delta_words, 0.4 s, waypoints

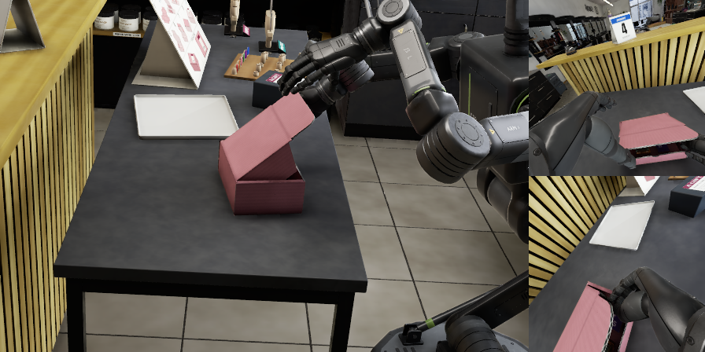R 72 707 1719, -60 58 -55, -37 40 84, 0, tips 18 38 124, 21 53 125, 4 54 126, -12 48 120, -28 50 109. L 128 538 1561, -30 91 30, 90 16 41, 96, tips 15 12 123, 21 -105 125, 4 -106 125, -12 -107 122, -28 -103 103. Base. Camera 1614, 3 43 90, 100 -7 0

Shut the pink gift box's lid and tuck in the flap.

R down 1 tipaway 0 close 1t505517494i499493498m500494497r500500500l500501500 L left 40 down 5 away 43 tipnear 14 cw 11 tipleft 3t500499500i500498500m500500500r500500500l499499500 B500500500
